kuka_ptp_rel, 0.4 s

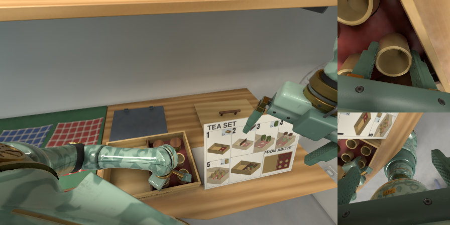R joints 132 34 -109 122 146 -92 120, 343 -115 389, 0 1 -100, -21 -98 -1, 110. L joints 23 33 -65 124 75 -125 17, 254 120 46, 0 1 -100, -99 15 0, 47. Torso joints 406. Base. Head 25 48. Camera 115 33 642, 61 28 -74, 42 -91 0

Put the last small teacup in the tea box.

L: PTP_REL {A1 -0.16, A2 0.01, A3 -0.06, A4 -0.16, A5 -0.34, A6 0.32, A7 -0.27}
L: GRIP(57.3)
